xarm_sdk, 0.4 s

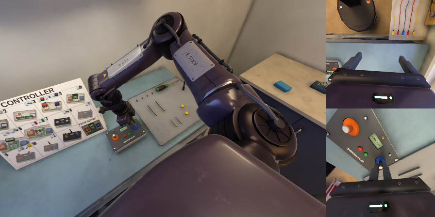R 468 -202 71, -15 -19 -97, 77 -64 0, 12. L 338 280 231, 0 0 -100, 24 97 0, 110. Base. Head -46 52. Camera 107 -53 650, 43 -45 -78, -72 -70 0
right.set_servo_cartesian([467.9, -201.6, 70.9, 179.9, 14.0, 50.0])
right.set_gripper_position(90)
left.set_servo_cartesian([338.0, 279.8, 231.3, -180.0, -0.2, 166.0])
left.set_gripper_position(850)
base.move(0.0, 0.0, 0.0)
head.move(-45.8, 51.6)

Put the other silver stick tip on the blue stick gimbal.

right.set_servo_cartesian([467.8, -202.3, 71.3, 180.1, 14.0, 50.1])
right.set_gripper_position(206)
left.set_servo_cartesian([337.5, 279.7, 231.8, -179.9, -0.2, 166.0])
